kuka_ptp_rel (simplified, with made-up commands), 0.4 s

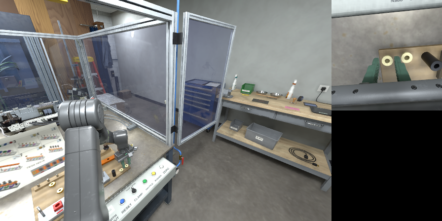R joints 31 49 80 0 50 -32, 487 -338 37, 0 0 -100, 0 100 0, 30. Torso joints 432. Base. Camera -106 -70 707, 61 -67 -42, -74 -67 0

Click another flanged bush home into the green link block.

GRIP(12.4)
